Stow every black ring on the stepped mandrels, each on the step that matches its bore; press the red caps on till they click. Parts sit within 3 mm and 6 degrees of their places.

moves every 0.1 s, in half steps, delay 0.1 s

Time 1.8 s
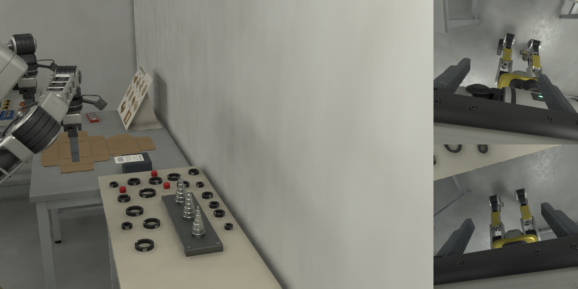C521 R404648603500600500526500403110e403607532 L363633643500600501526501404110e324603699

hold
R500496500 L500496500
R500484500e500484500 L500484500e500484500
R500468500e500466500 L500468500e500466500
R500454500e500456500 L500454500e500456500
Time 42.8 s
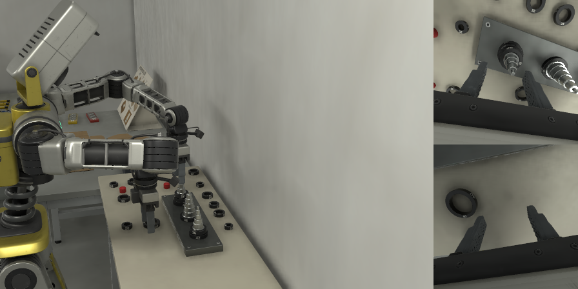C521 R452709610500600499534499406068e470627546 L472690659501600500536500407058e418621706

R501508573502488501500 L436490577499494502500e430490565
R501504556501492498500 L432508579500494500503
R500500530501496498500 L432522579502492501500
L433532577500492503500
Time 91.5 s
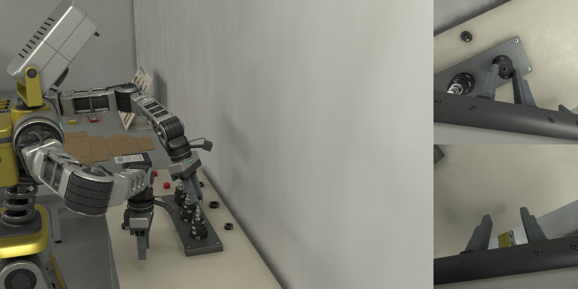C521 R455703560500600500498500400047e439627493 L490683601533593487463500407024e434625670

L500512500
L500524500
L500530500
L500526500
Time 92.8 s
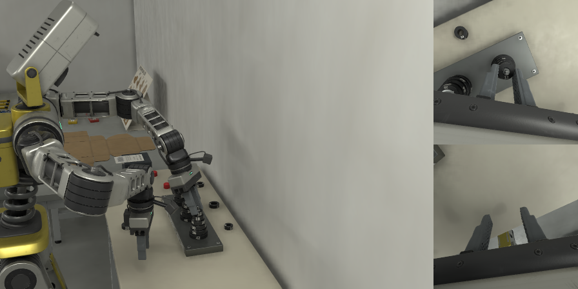C521 R455703560500600500498500400047e439627493 L490693601533593487463500407024e434630669

hold
L500500500500500500500
hold
L500486503500498500505
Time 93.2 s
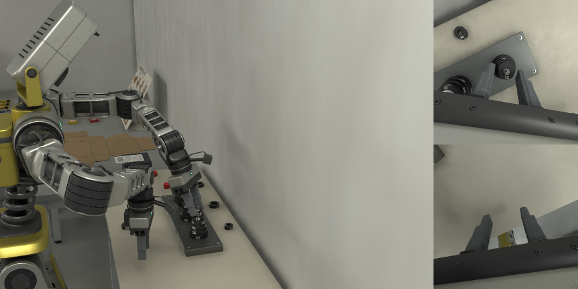C521 R455703560500600500498500400047e439627493 L490693601533593486462500407035e434630669

L501466508
L506458529500492500504
L513468557500484503500
L517486578501476506505
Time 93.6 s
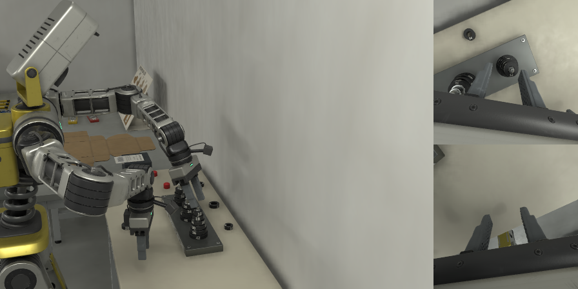C521 R455703560500600500498500400047e439627493 L491687605534593488467500406044e434627672

L522504591501470506500
L521518593501466506500
L519526591499466504500
L518528586499466504500
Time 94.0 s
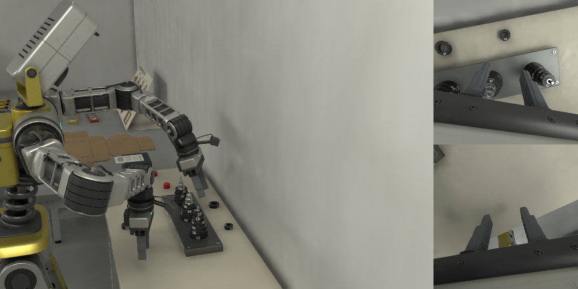C521 R455703560500600500498500400047e439627493 L495688624532595495488499401049e432626681

L518532583501466506500
L516536582500464507500
L517542585501464506500
L517548585501466506500
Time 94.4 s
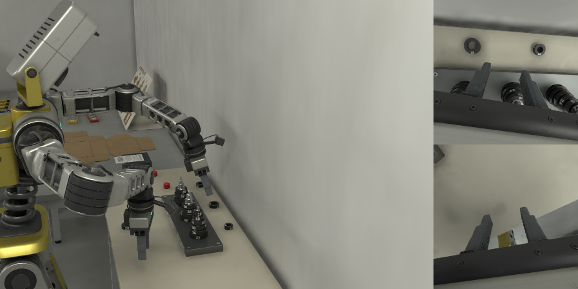C521 R455703560500600500498500400047e439627493 L498695642528596503515498401049e429629687

L518554580501468506500
L514552568500474503500
L508548546500482503500
L504534525500490503500
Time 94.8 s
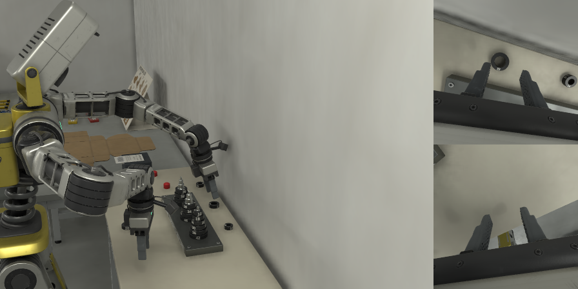C521 R455703560500600500498500400047e439627493 L501706658523597508535500406049e428635689

L503516510500496500500
hold
hold
hold
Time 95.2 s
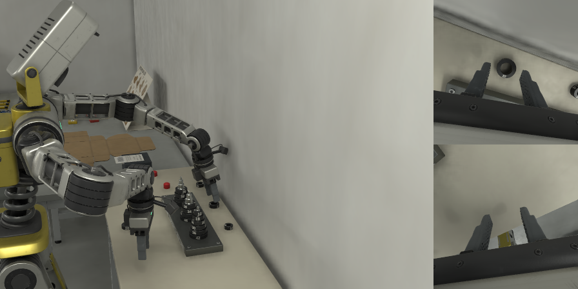C521 R455703560500600500498500400047e439627493 L502710660522597509538500408049e428638689

hold
L500522497
L501540496
L501538496
L501518498500500500476
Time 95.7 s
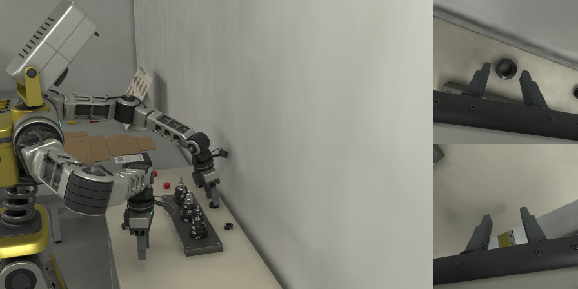C521 R455703560500600500498500400047e439627493 L502714660522597509538500408049e428640688

L500508500
hold
hold
hold
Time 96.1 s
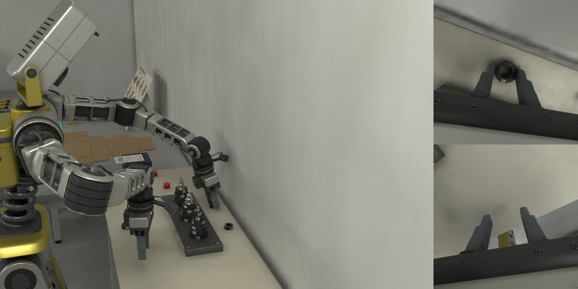C521 R455703560500600500498500400047e439627493 L502716660522597509538500408035e428642687

hold
L498500499
L495478494
L489454484500502500500
L479434467500508500500
L469428452500512500500
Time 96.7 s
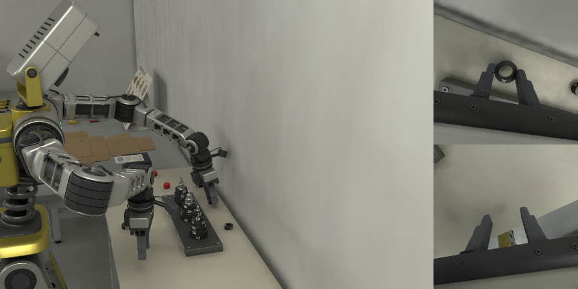C521 R455703560500600500498500400047e439627493 L500710657523597509537500407035e428639688

L464426441500514500500
L461430439500516500500
L459434437500518503500
L459436437500518503500
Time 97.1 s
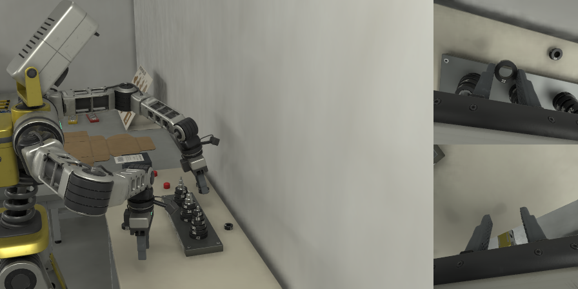C521 R455703560500600500498500400047e439627493 L492695645524597506526500403035e428630691

L459442435500516500500
L459454437500512500500
L469478452500508500500
L481500469499506502500
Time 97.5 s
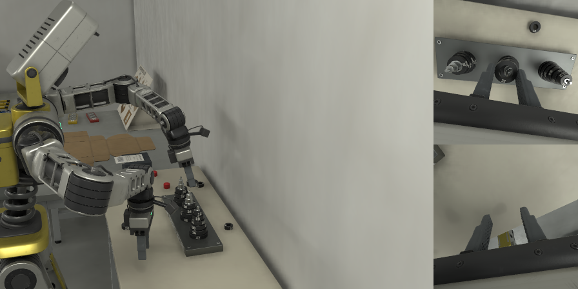C521 R455703560500600500498500400047e439627493 L484684631524597504516500401035e429623688

L492508484
hold
hold
hold
L500520500
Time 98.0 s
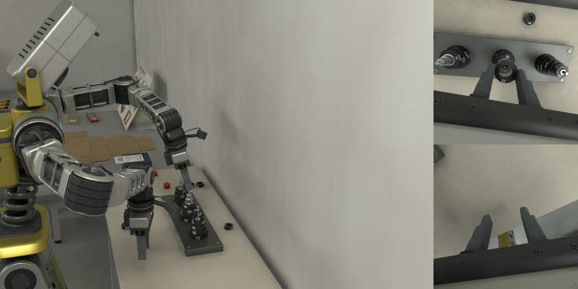C521 R455703560500600500498500400047e439627493 L482685628524597503514500401035e429623686

L500540500
L500542500
L500532500
L500522500
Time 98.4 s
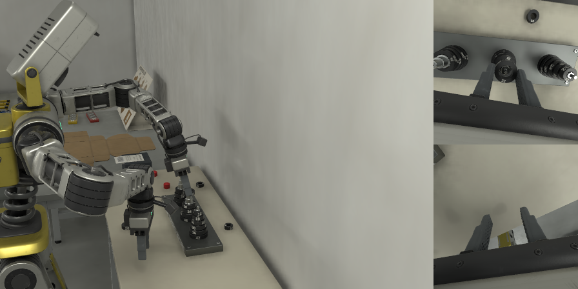C521 R455703560500600500498500400047e439627493 L482692628523597503514500401035e430627686

L500518500
L500518500
L500518500
L500512500
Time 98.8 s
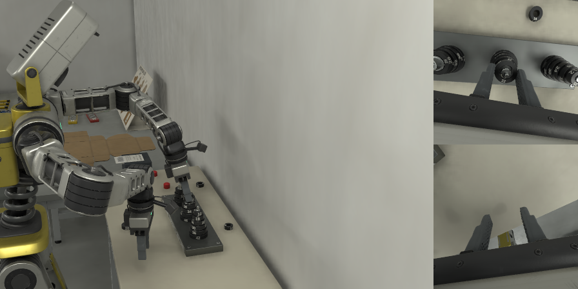C521 R455703560500600500498500400047e439627493 L482695628524597503514500401035e430628686

hold
hold
R497500508 L500500500500500500510
R494498518500498500500
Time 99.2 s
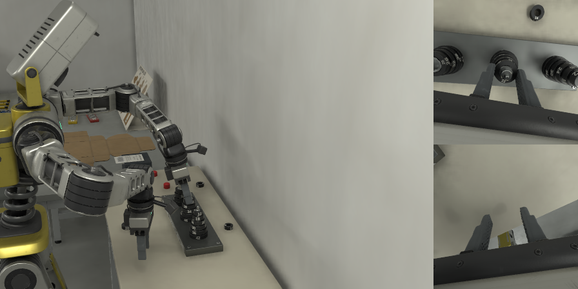C521 R455703560500600500498500400047e439627493 L482697628524597503514500401035e430629686

R491494528500496500500
R487494540500494500500
R480502565500488500500
R471510586502480501500 L500496500
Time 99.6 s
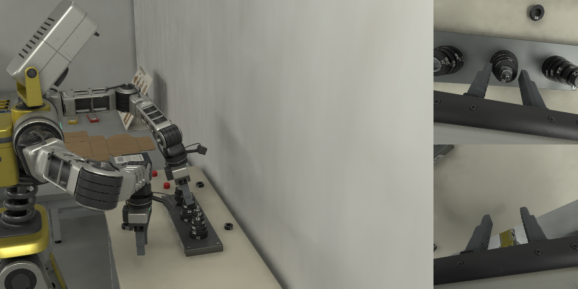C521 R453702567500600500502500400047e449626501 L482697628524597503514500401045e430629686

R469516596502476501500e586492606 L500472503
R469516599500474500500 L500448507
R467516598500472500500 L503446527500498500500
R467518598502470501500 L506460552
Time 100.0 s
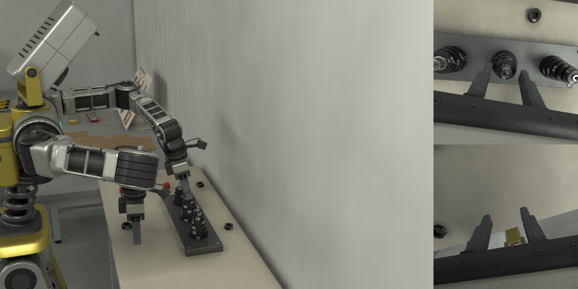C521 R447705585500600499517499401047e462625519 L482691629524597503514500401045e430626687

R470518597503472500500 L509478579500496500500
R469516599501472498500 L510494597500492500500
R469512596500474500500e513512620 L510510604500490500500
R469510592502478501500 L510520604500490500500e465504554
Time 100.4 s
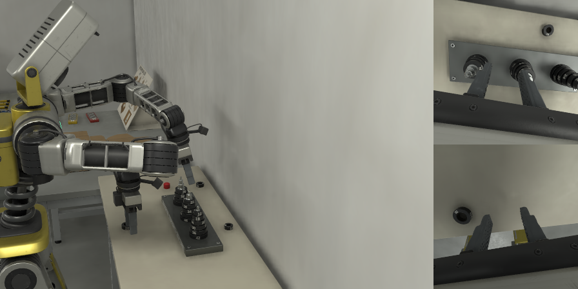C521 R439709606500600500538500407047e470629546 L484686644524597504518500402045e424623697

R476508577502484501500 L511524603500490500500
R481504556500488500500 L511524600500490500500
R490502530 L508532600502490501500
L511536600501490498500
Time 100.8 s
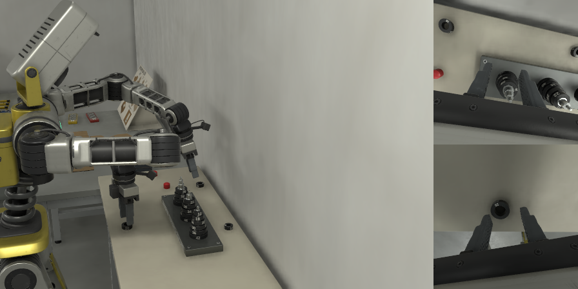C521 R434710622500600499550499413047e470631565 L486690666523597505525499403045e417625708

L511540600501490498500
L510542597500492500500
L508546593500492500500
L508548586500492500500
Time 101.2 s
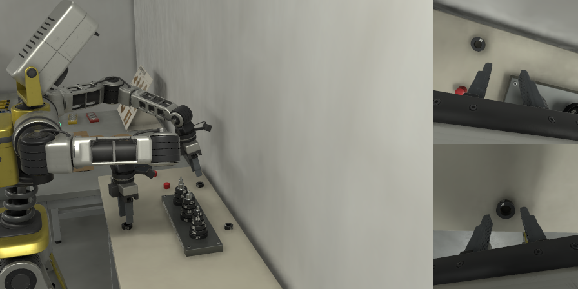C521 R433710624500600499550500413047e470632566 L488699688523597507531500405045e411630714

L507548565
L505542541501496498500
L501524518
L501506506
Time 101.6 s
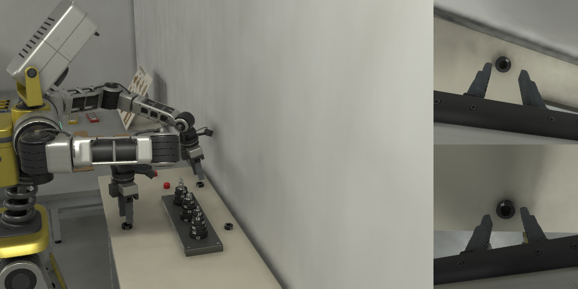C521 R433710624500600499550500413047e470632566 L489709702523597508535500406045e409635715

L500500500
hold
R500504500
R500522500 L500500500
R500540500
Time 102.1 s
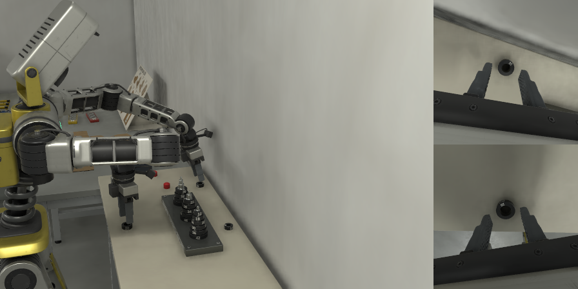C521 R433711624500600500550500413047e470632566 L489710703523597509536500407045e409636715

R500534500
R500518500502500501476
R500508500
hold
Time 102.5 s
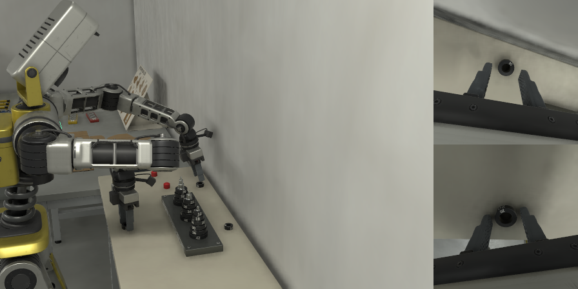C521 R433717624500600500550500413038e469636567 L489710703523597509536500407045e409636715

hold
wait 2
R500498500
R506478505
R516454512
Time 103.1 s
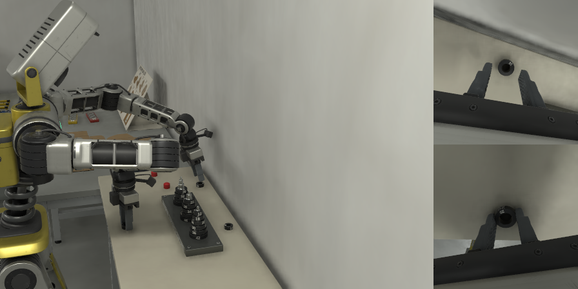C521 R433717624499600500550500413032e469636567 L489710703523597509536500407045e409636715

R534440525
R551438538
R561440548
R563444552
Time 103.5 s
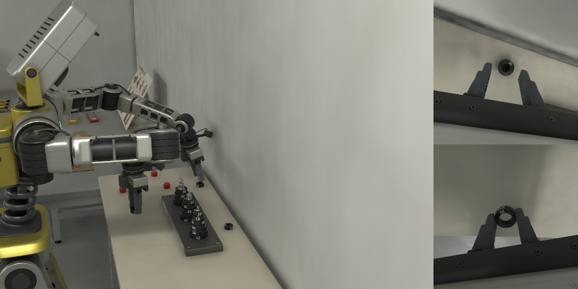C521 R442704630499600500550500413032e470629566 L489710703523597509536500407045e409636715

R566450552500498497500
R568452553
R569454554
R571456555
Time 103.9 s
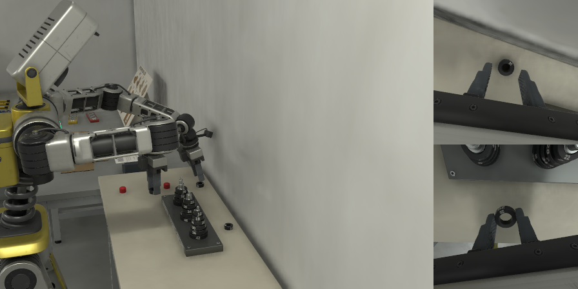C521 R456693642500600500551500414032e468624571 L489710703523597509536500407045e409636715

R571462555
R568468553
R556480542
R542492531
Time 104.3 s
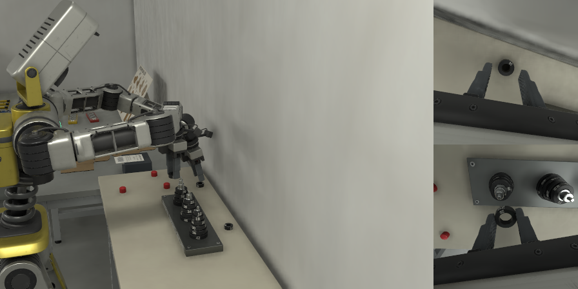C521 R471685653500600500551500414032e465623581 L489710703523597509536500407045e409636715

R522500517
hold
hold
hold
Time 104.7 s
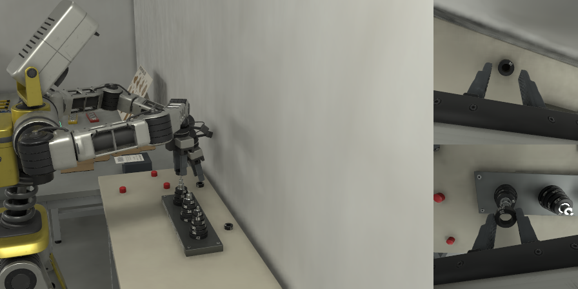C521 R474685656500600500551500414032e463624585 L489710703523597509536500407045e409636715

R500520500
R500540500
R500544500
R500534500
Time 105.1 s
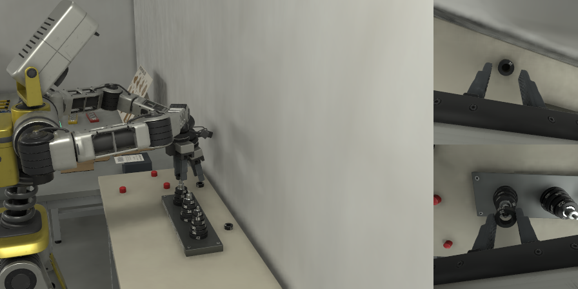C521 R475691656500600500551500414032e463626585 L489710703523597509536500407045e409636715

R500522500
R500518500
R500518500
R500518500
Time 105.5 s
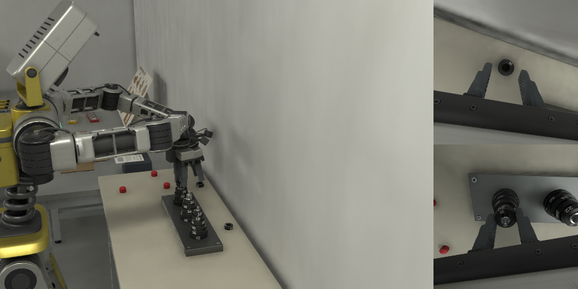C521 R475696656501600500551500414032e463629586 L489710703523597509536500407045e409636715

R500512500
hold
hold
R500502500500500500511 L501522498
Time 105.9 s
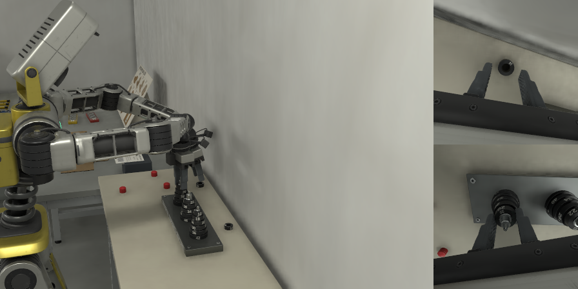C521 R475698656500600500551500414032e463630586 L489710703523597509536500407045e409636715

L502542497
L501538498
L500518500500500500474
L500508500
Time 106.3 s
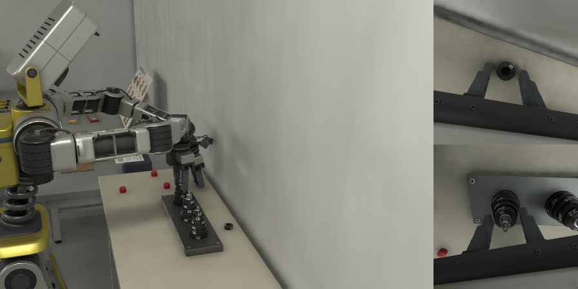C521 R475698656500600500551500414043e463630586 L489716703523597509536500407029e410639714

R500494500
R502470497
R506442489502502501500
R513428465500506500500
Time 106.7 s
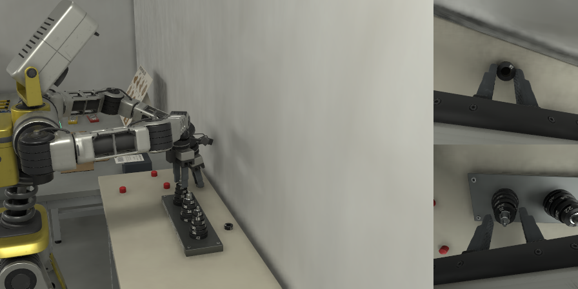C521 R475693656500600500551500414043e463629586 L489716703523597509536500407028e410639714

R523432442499510502500 L501500498
R531450421499514502500 L499482484
R536470407500516500497e520474410 L498460466500502500500
R537486400500516500500e515482406 L494446441500504500500
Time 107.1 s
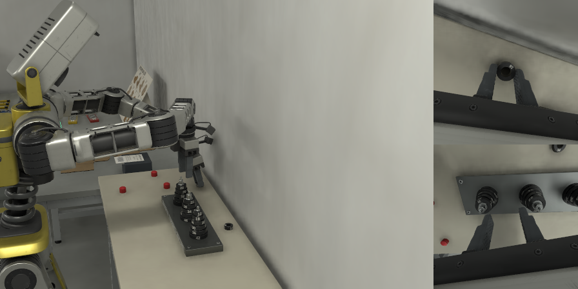C521 R480681642500600500543500410043e467621574 L489714700523597508536500407028e410639714

R535498399499516502500 L489446417500506500500
R538510399499516502500 L490450403500508500500e519464484
R538516399500518500500 L491452401499510502500e528468476
R537520400500518500500 L491454401500510503500
